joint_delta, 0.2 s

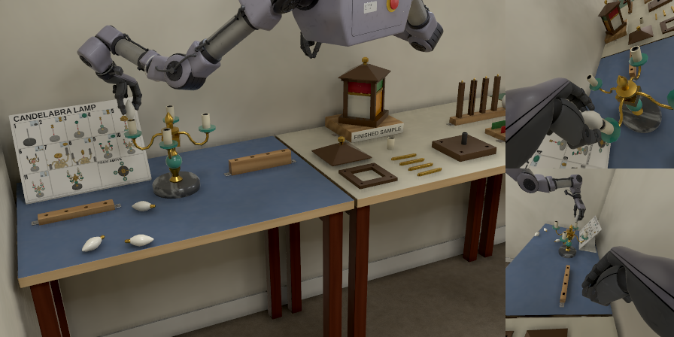R joints 4 47 129 83 -83 -6, 395 -256 376, -21 25 -94, 66 75 5, 0, tips 15 41 124, 21 52 125, 5 49 125, -12 41 60, -27 39 55. L joints 42 24 65 54 -99 -72, 592 375 293, 0 1 -100, -34 94 1, 35, tips 14 -22 124, 23 -73 125, 5 -72 125, -12 -43 56, -28 -40 51. Torso joints 710. Base. Camera -1017 1212 831, 71 -58 -40, -65 -76 -5

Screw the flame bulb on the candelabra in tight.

R500499500499499500500t501504499i500498499m500500499r500500500l500500500 L396512660453619773502t500501500i500499500m500500500r500502506l500501504 B500500500
